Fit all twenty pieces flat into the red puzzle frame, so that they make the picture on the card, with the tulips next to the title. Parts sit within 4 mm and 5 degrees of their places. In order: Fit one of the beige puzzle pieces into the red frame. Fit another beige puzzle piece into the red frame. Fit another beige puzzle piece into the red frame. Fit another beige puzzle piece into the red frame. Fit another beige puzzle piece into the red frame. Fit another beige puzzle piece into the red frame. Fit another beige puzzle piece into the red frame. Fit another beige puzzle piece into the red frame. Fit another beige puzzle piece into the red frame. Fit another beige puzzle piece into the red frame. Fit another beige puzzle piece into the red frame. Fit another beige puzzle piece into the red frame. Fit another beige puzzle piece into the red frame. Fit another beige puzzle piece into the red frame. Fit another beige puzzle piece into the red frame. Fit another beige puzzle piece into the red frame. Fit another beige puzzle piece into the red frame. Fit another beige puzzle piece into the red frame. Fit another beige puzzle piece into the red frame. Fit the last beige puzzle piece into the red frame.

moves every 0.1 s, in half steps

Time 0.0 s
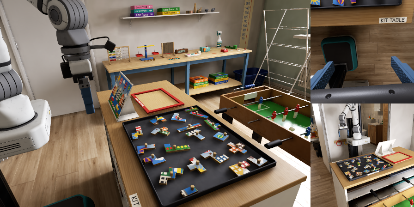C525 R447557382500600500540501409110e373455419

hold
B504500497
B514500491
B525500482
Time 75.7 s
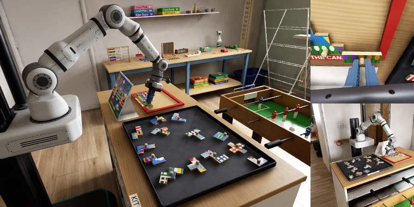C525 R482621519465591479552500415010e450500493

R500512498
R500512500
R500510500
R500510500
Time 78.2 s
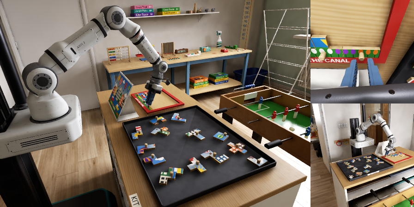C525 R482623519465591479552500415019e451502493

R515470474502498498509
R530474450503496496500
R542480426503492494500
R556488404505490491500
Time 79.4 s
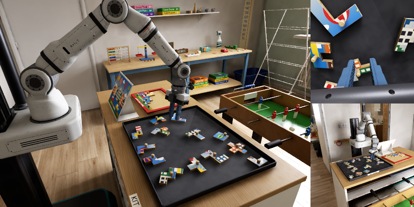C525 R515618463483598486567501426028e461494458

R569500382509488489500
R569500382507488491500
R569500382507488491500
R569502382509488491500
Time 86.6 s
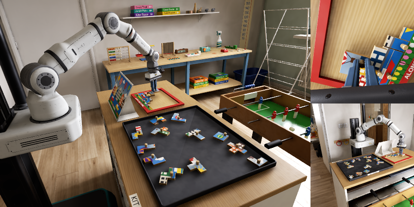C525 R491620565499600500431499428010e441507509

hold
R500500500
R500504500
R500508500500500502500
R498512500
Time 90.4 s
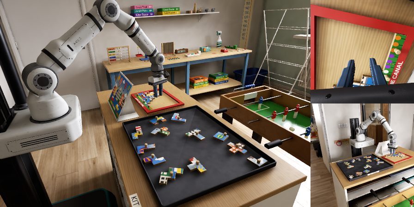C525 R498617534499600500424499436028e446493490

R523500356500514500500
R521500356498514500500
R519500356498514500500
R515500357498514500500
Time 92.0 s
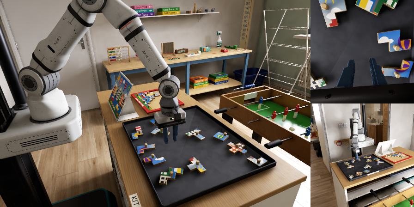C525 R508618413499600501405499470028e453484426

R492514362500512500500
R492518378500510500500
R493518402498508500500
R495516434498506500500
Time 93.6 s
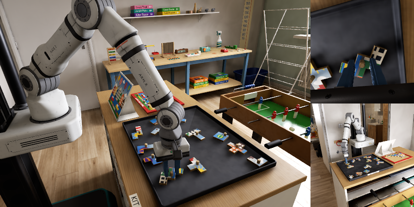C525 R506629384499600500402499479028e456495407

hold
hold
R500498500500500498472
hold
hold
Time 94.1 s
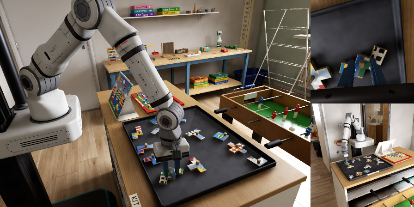C525 R506629384500600500402500479028e456495407

hold
hold
hold
hold
hold
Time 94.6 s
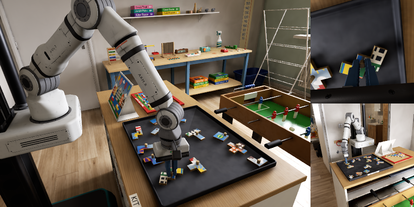C525 R506629384500600500402500479010e456495407

R500492500
R500482500
R500468500
R501460504
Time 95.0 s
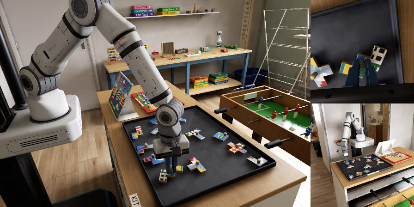C525 R506624384500600500402500479010e454493408

R504454514500492500500
R506456531500480502500
R514464559500462502500
R519474584500446500500
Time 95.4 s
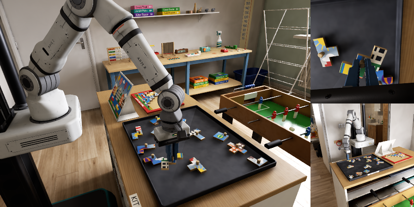C525 R507617390499600500406499466010e452487413

R523486608500430500500
R522494620500420500500
R519500627500416500500
R515500629502416500500
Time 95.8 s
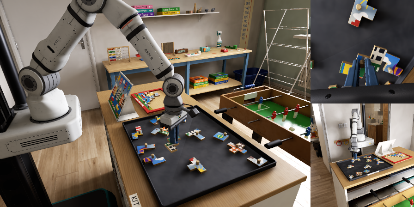C525 R512615416500600499442499418010e454484426

R511500628502416500500
R509500628502416500500
R505500626500416500500
R501500627500416500500
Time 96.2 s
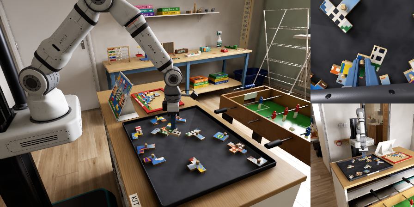C525 R513615442500600499498499400010e455484441

R497498628502414500500
R493498626502414500500
R488498625502416500500
R485500625502416500500
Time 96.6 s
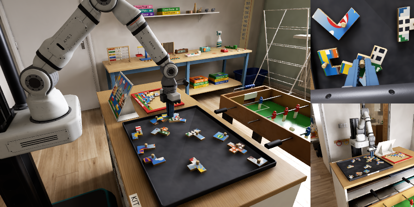C525 R511615468500600500555500416010e454484455

R483500625500416500500
R478500624500416500500
R474500625500416502500
R470500623502416502500
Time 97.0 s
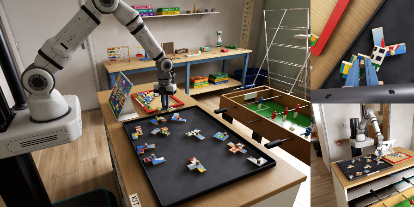C525 R506615493499600500592501462010e451485469

R466500624502414502500
R464498622502414500500
R460500622500416500500
R456506621500416500500
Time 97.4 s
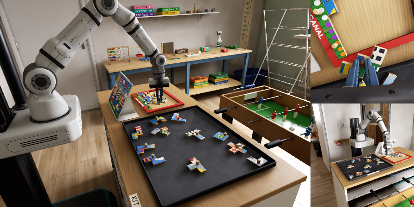C525 R498616518499600500598501520010e447487482

R453512617500418500500
R452514609502424500500
R458514590502436502500
R467514569502452502500
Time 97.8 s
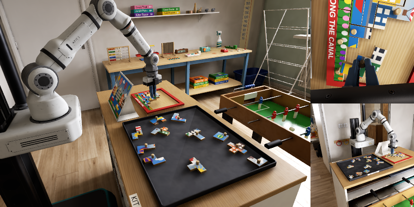C525 R490618536499600500579501562010e442492494

R481512541500470500500
R490508519500486500500
R497502506
hold
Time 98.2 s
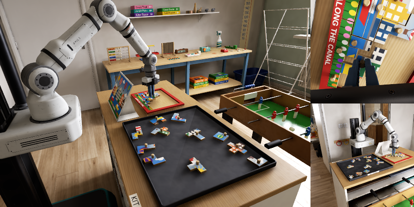C525 R487620542498600500569501572010e441494498

R500500500500500500500
R500500500
hold
R500502500
R500506500500498500500
R502510500
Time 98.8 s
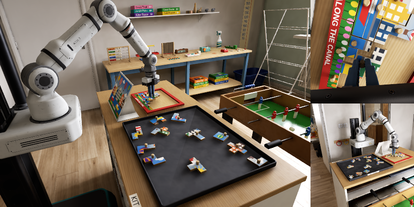C525 R487620542498600500569501572010e441494498

R500512500
R500512500
R500512500
R500510500
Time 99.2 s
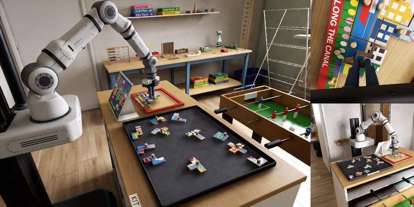C525 R487623542498600500568501573010e442496499

R500510500
R500510500
R500510500
R500508500
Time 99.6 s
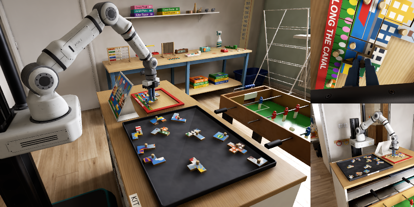C525 R487625542498600500568501573010e442497500

R500506500
R500506500
R498506500
R498506500
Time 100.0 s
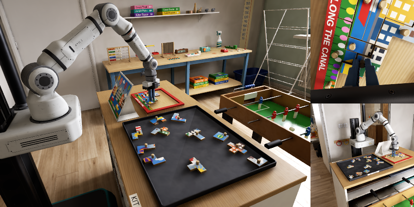C525 R487627542498600500569501573010e443498500

R498506500
R498506500
hold
hold
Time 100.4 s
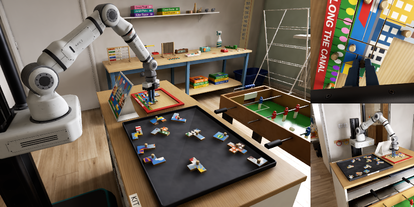C525 R487628542499600500569501573010e443499501

R500500500498500500510
R500500500498500500509
hold
hold
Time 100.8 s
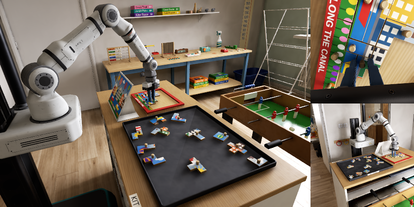C525 R487628542498600499569502573019e443499501

hold
R500494500
R500488500
R500478500
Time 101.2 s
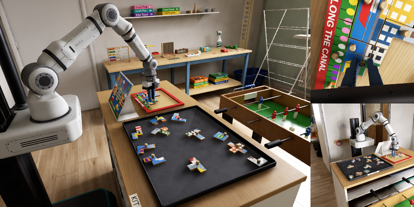C525 R487627542498600499569502573019e443498500

R500470498
R506464487500506500500
R512464472500512500509
R527470446500522500500
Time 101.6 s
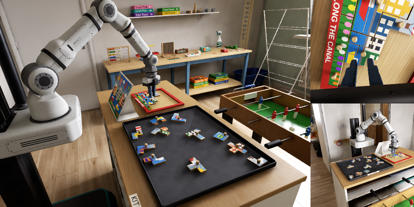C525 R489620539498600499572502569020e442494497

R538478420500532500500
R550488394500542500500
R556496377500548500500
R557500369500552500500
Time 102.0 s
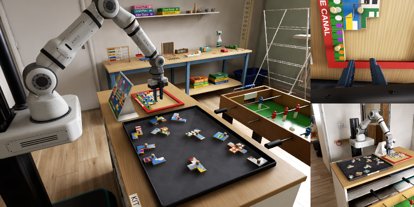C525 R499618517498600500590502544028e447490486

R555498366500552498500
R552500364500552498500
R550500364498552498500
R546500365498554500500
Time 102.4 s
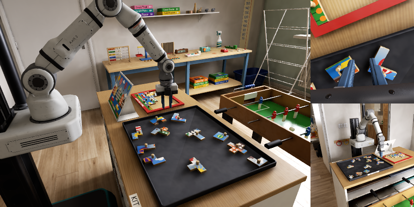C525 R509618494499600500599501513028e453488471

R544498363498554500500
R542498361500554500500
R540500361500552500500
R538500360498552500500
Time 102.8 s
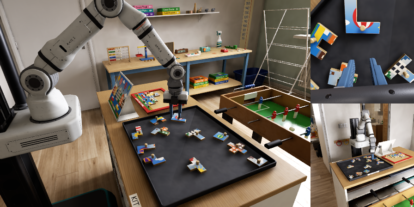C525 R519618462499600501596502471028e458489455

R536500360498552498500
R533500358498552498500
R529500359498554500500
R525502357498554500500
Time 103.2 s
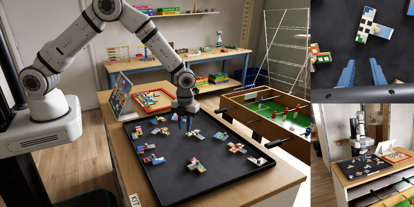C525 R526618434499600500578501438028e461491439

R523504358500552500500
R520510360500550500500
R518514366498550498500
R513518387498542498500
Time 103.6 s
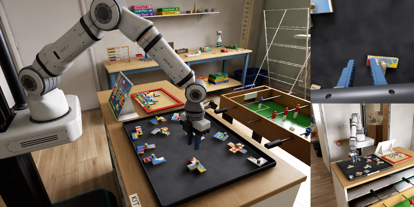C525 R530620406499600501552501415028e463497424

R510518412498532500500
R506514443500520500500
R504510469500510500500
R503504490498504498500
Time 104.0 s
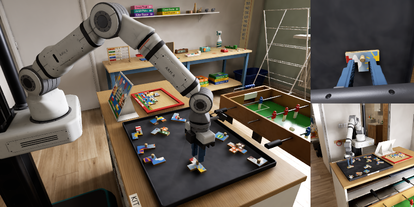C525 R531623396499600501541501409028e464502416

R500502498
hold
hold
R500508500
R498516500
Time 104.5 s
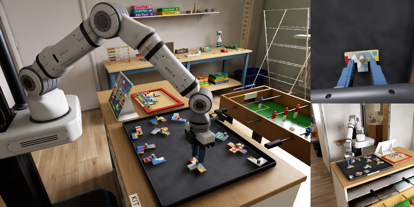C525 R531623396500600500540500409028e465503416

R498524500
R500524500
R500520500
R500514500
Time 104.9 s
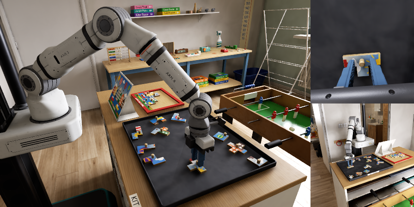C525 R531628396500600500541500409028e466505416

hold
R500502500
R500500500500500500472
hold
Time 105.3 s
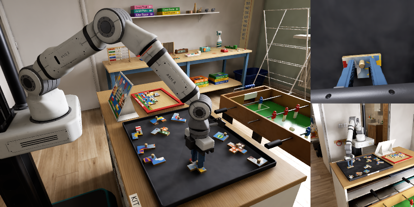C525 R531629396500600500541500409028e466506416

hold
hold
hold
hold
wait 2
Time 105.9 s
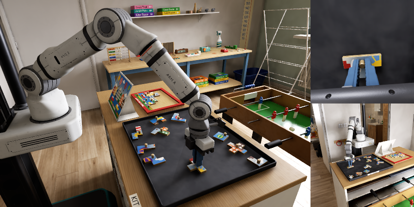C525 R531629396499600500541500409010e466506416

R500492500
R500482500
R500468502
R499460504
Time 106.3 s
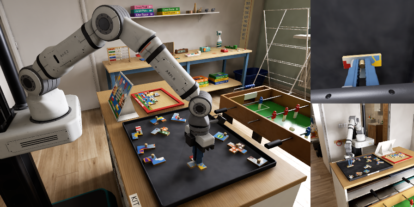C525 R531626396499600500541500409010e465504416

R496454515500496500500
R492456531500492500500
R486464562500486502500
R482474591500480502500
